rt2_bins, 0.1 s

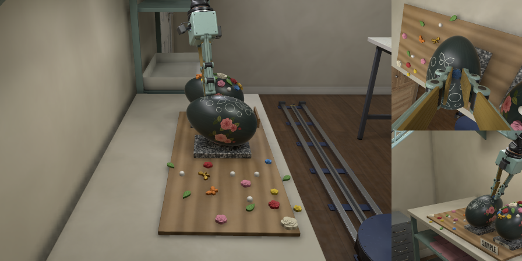R 964 146 1074, -12 43 -89, 18 -88 -45, 20. Base. Camera 965 1257 1446, 4 -90 -43, -100 -4 -1

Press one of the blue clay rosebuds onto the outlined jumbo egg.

0 128 128 128 128 128 128 234 128 128 128
